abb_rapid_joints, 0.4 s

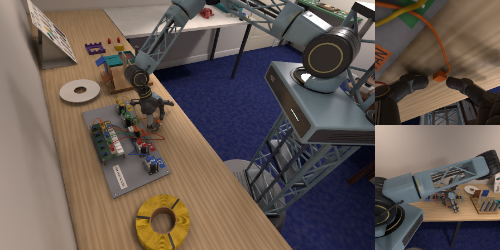R joints 47 78 47 98 118 -62 -40, 597 -135 11, -37 4 -93, -32 -95 8, 32, tips 0 -29 158, 30 125 156, 0 26 160, -30 124 157. Torso joints 665. Base. Camera 601 589 762, -14 -68 -72, -99 7 12
MoveAbsJ [46.9,77.8,46.6,97.5,118.3,-62.4,-39.8], vmax, fine, tool0;
g_MoveTo 32.0;
Set_thumb [0.0,-28.9,158.1];
Set_index [30.3,124.8,156.4];
Set_middle [0.0,26.4,160.1];
Set_ring [-30.3,124.4,156.7];
Set_torso [665.2];
Set_base [0.0,0.0,0.0];

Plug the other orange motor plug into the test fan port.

MoveAbsJ [47.2,76.6,47.4,97.8,119.2,-63.4,-40.1], vmax, fine, tool0;
Set_thumb [0.0,-28.7,158.3];
Set_index [30.3,124.8,156.0];
Set_middle [0.0,26.9,160.0];
Set_ring [-30.3,124.5,156.6];
